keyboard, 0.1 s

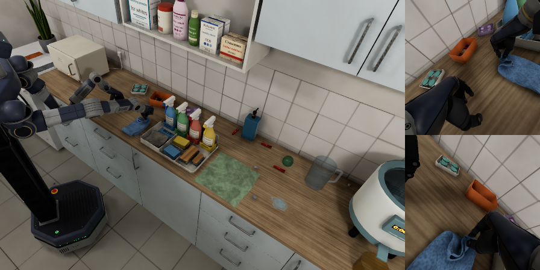R -310 1159 1336, 2 100 4, 40 -4 91, 0, tips 13 38 125, 16 53 126, 7 45 63, -10 43 56, -22 42 51. L -508 1122 1403, 2 97 -24, -81 -13 -57, 28, tips 15 -17 124, 15 -76 125, 7 -43 74, -10 -40 66, -21 -39 60. Base. Camera 1197, 5 70 72, 100 -7 0

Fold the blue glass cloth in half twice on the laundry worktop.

R> d1 f3
